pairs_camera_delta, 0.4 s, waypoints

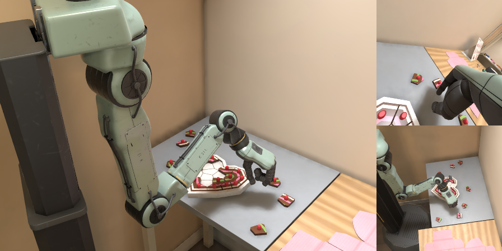R 237 186 1316, 3 86 52, 97 10 -22, 9, tips 19 36 148, 21 77 150, 8 52 89, -13 49 80. Camera 1719, -4 -85 -52

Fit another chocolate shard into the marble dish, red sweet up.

position x=+84 y=+28 z=-28 rotation rx=+0.0 ry=+0.9 rz=+0.0 grip=+1 thumb thumb_x=+0 thumb_y=+0 thumb_z=+0 index index_x=+0 index_y=+0 index_z=+0 middle middle_x=+0 middle_y=+0 middle_z=+0 ring ring_x=+0 ring_y=+0 ring_z=+0
